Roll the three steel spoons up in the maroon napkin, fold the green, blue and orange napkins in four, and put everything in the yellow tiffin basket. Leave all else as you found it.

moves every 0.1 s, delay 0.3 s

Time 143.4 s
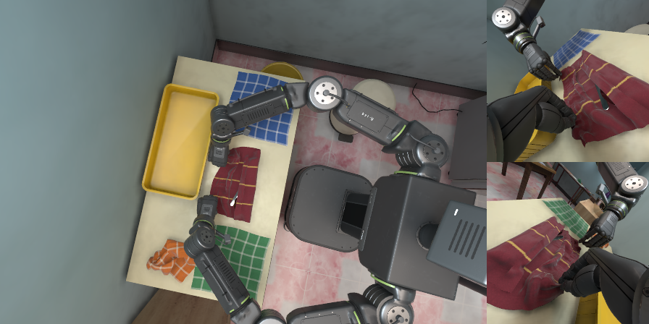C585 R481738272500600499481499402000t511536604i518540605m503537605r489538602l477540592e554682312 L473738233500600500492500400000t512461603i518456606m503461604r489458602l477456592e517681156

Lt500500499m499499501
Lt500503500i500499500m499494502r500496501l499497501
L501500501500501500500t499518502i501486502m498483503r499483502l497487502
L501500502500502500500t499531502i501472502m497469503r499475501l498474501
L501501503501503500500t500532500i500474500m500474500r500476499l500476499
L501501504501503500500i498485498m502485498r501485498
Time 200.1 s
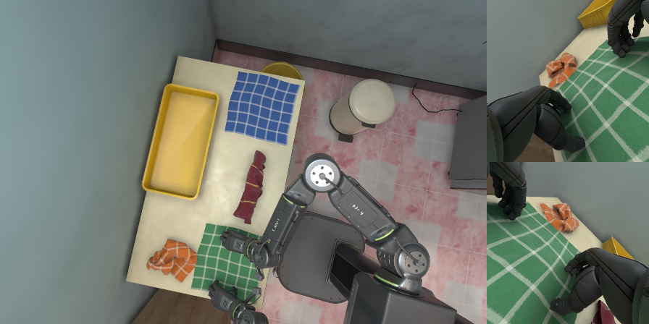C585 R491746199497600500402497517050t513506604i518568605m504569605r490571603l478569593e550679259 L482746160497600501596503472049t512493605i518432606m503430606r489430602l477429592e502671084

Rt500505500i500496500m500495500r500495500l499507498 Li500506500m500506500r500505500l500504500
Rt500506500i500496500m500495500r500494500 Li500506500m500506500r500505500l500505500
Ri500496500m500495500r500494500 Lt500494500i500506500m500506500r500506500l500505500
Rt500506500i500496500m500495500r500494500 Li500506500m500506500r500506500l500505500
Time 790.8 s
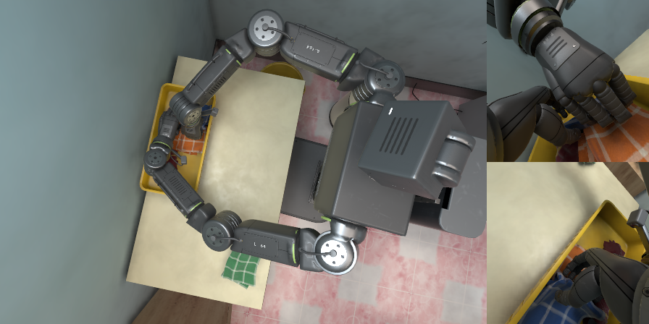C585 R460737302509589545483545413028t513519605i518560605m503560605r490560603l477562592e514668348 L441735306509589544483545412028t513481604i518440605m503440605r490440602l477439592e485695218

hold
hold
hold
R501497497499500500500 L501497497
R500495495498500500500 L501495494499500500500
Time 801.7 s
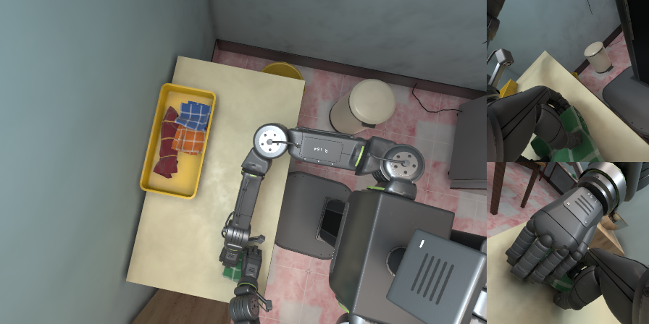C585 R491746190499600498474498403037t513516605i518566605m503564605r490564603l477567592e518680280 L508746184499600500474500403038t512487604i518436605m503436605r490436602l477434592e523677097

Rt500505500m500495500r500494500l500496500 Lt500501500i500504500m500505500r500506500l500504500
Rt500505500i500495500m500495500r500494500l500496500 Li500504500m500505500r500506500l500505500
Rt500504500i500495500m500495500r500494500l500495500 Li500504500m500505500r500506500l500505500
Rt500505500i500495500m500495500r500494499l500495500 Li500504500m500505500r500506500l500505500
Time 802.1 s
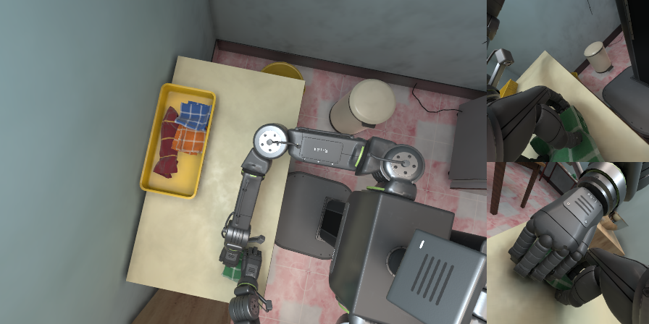C585 R491746190499600498474498403028t513521605i518564605m503558605r490556603l477562592e518680280 L508746184499600500474500403032t512486604i518441605m503442605r490442602l477439592e523677097

Rt499505500i500495500m500495500r500494499l500494500 Li500504500m500505500r500506500l500506500
Rt499505500i500495500m500495500r500494500l500494500 Li500504500m500505500r500506500l500506500
R501503502t500506500i500494500m500495500l500494500 Li500505500m500505500r500506500l500506500
Rt500506500i500494500m500495500r500495500l500494500 Li500505500m500505500r500506499l500506500
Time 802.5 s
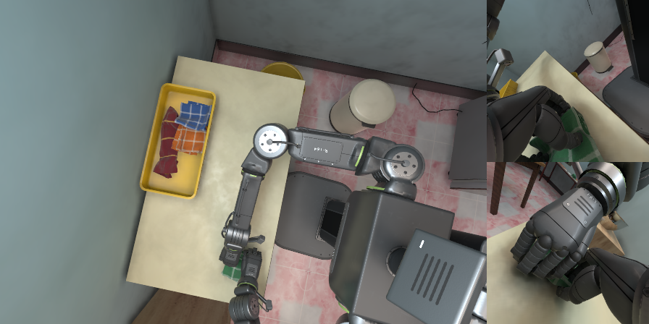C585 R491746190499600498474498403018t513526605i517561605m503552605r490549602l477556592e518680280 L508746184499600500474500403027t513487604i518446605m503448605r490450603l477445592e523677097

Rt500506500i500494500m500494500r500495500l501494500 Li500505500m500505500r500506499l500506500
Rt500506500i500499500m500494500r500495500l501494500 Li500505500m500505500r500505500l501506500
Rt500508499m500493499l500494499 Li500505500m500506500l501506499
Ri500496499m500496499r500502500l500497499 Li500505499
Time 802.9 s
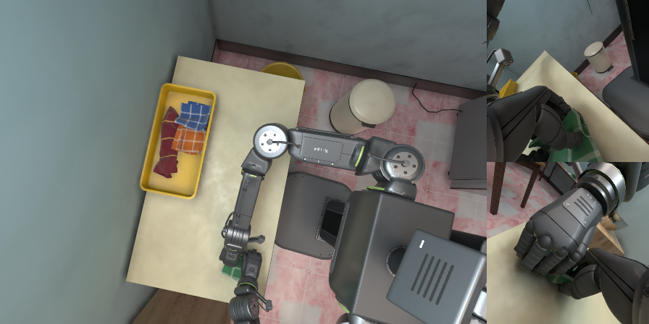C585 R491746190499600498474498403007t513532605i517558606m503547606r490543602l476548592e518680280 L508746184499600500474500403021t512487604i518452605m503454606r489457602l476452592e523677097

Rt501518494i500488497m501493497l500500499 Li500506498
Rt503529488i499482495m501490495r500502500l500501500 Lt501489500i500504499m500502499l500501500
Rt504535483i499482494m501488494 Lt502477496i499508497m501505497
Rt504532483m502488494 Lt503466491i498513494m501509495
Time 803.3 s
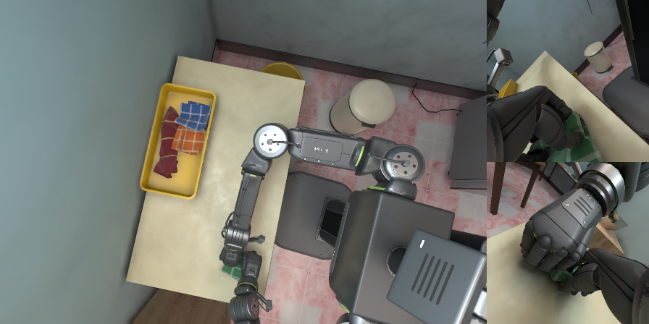C585 R491746190499600498474498403004t512534606i518558606m503544607r490539602l477541591e518680280 L508746184499600500474500403016t512488604i518457606m503460606r489462603l477459592e523677097

Lt503467488i498514492
Lt503473490i498513493
hold
Ri499484494m498487493 Li498514492
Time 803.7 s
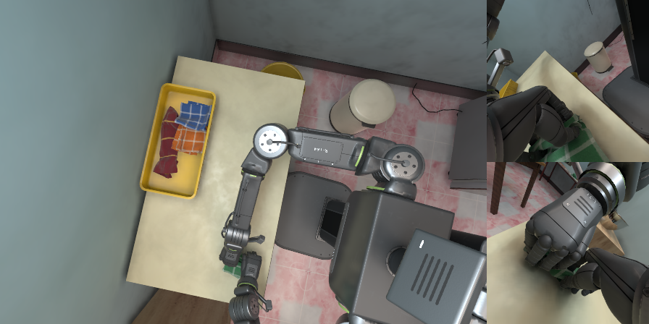C585 R491746190499600499474498403000t513539605i517551605m501544606r490540602l477542591e518680280 L508746184499600500474500403001t513476603i517463604m504463604r490462602l477460592e523677097

Lt503473489
hold
hold
Lt503473489
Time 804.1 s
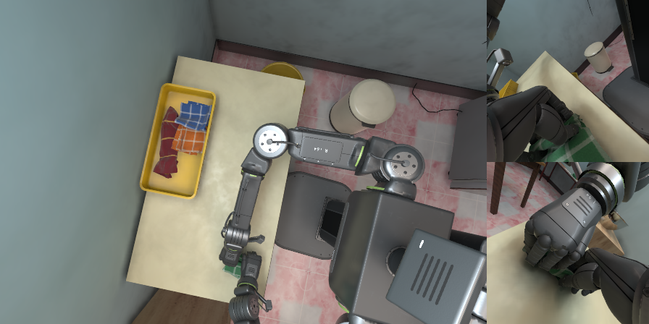C585 R491746190499600499474498403000t516539605i518552605m506545607r490540602l477542591e518679280 L508746184500600501474500403000t513475603i518462604m504463605r489462602l477460592e523677097

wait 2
R501501500 L501500500
R501498500 L501497500
R500494499 L500493499
R500490499 L500489499m501508495
R500487498 L500486498
R501485498 L500486498
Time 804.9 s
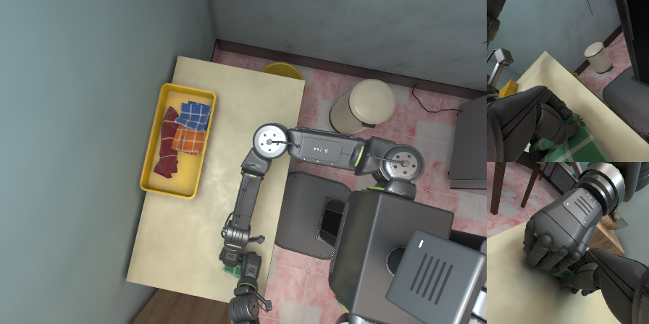C585 R491746190499600499474499403000t515540605i517552605m504544607r490540602l477542591e518679280 L508746184500600501474501403000t513474603i518461604m504462605r489462603l477460592e523677097

R501485498 L500486499
R500485498 L500486499
R500487499 L500487499
R500488499 L500488499
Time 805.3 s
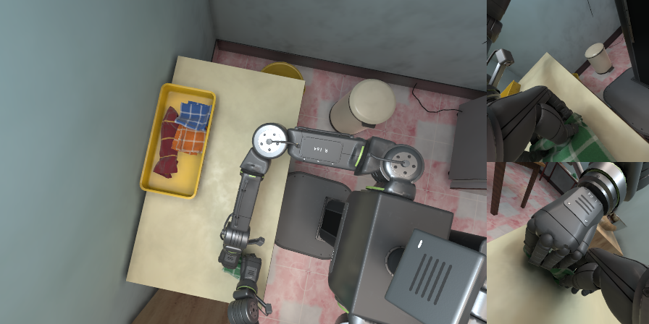C585 R490742189499600499474499403000t515540605i517552605m504543607r490540602l477542591e517678280 L508742183500600501474501403000t513474603i518461604m503463605r489462603l477460592e524675096

R500491499 L500491499
R500493499 L501493499
hold
R501497500
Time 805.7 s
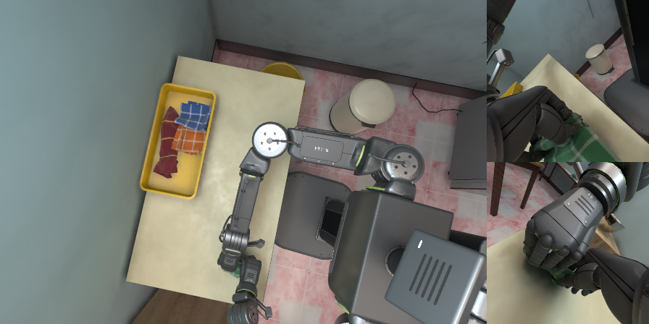C585 R490738188499600499474499403000t515540605i517552605m504543607r490540602l477542591e517675280 L507737183500600501474501403000t513474603i518461604m502463605r489462603l477460592e525674095

L501499501
hold
hold
R501496501 L501496500
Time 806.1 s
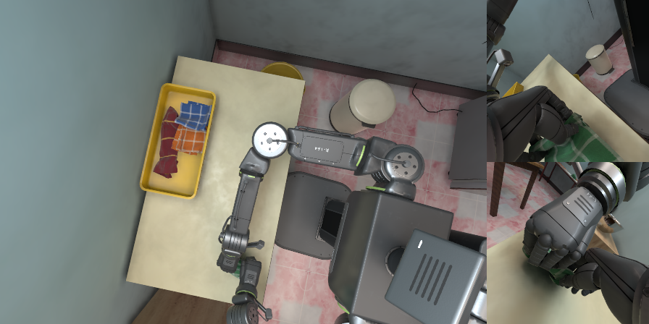C585 R490736188499600499474499403000t515540605i517552605m504543607r490540602l477542591e517675280 L507736182500600501474501403000t513474603i518461604m502463605r489462603l477460592e526673094

R501493500 L501492499
R500489499 L500489499
R500488499 L500488499
R500488499 L500488499
R500488499 L500488499
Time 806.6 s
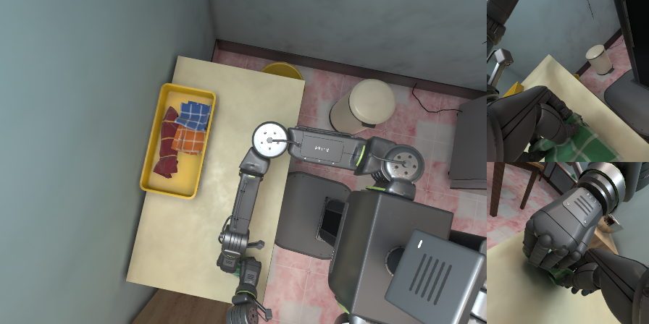C585 R490735188499600499474499403000t515540605i517552605m504543607r490540602l477542591e517674280 L507735182500600501474501403000t513474603i518461604m502463605r489462603l477460592e526673094

R500488499e499491499 L500488499
R500488499 L500489500
L500492500
hold
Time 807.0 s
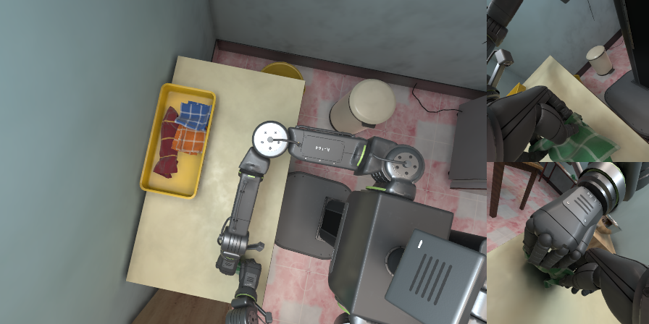C585 R489732188499600499474499403000t515540605i517552605m504543607r490540602l477542591e517672280 L507732182500600501474501403000t513474603i518461604m502463605r489462603l477460592e527671094

hold
hold
hold
R501496501 L501496501
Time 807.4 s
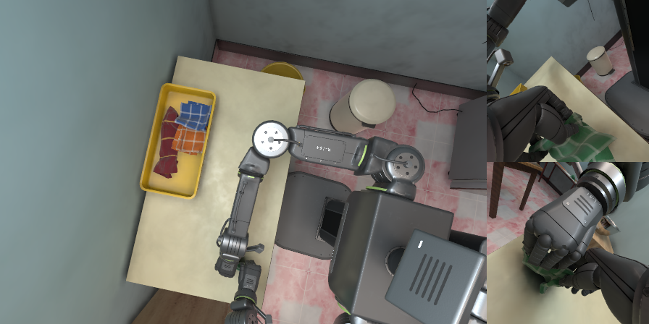C585 R489729187499600499474499403000t515540605i517552605m504543607r490540602l477542591e516670280 L507729182500600501474501403000t513474603i518461604m503463605r489462603l477460592e527670093

R501493502 L501493501
R500488502 L500488502
R500485503 L500485503
R499482503 L499483504
R499482503 L499482504
